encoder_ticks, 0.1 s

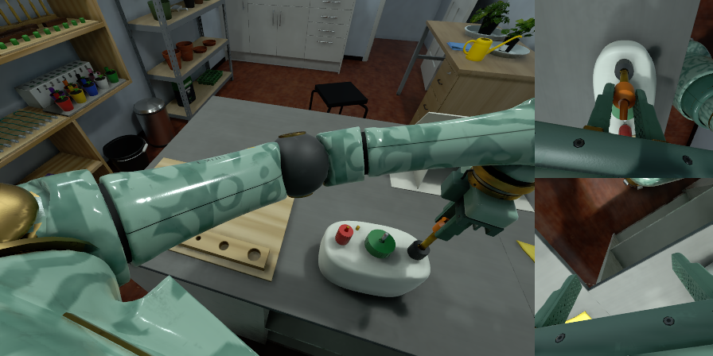R joints 87 78 -90 144 -132 104 -146, 305 -290 189, 0 0 -100, 0 100 0, 110. L joints 81 -13 -62 61 111 -137 -144, 503 -95 232, 1 0 -100, -99 -15 -1, 24. Torso joints 312. Base. Head 35 47. Camera 141 45 597, 56 39 -74, 57 -82 0
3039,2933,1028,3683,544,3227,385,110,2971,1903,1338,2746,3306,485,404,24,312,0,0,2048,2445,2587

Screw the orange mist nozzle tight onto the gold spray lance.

3039,2934,1027,3683,544,3226,385,110,2973,1900,1337,2743,3303,483,398,0,312,0,0,2048,2446,2586
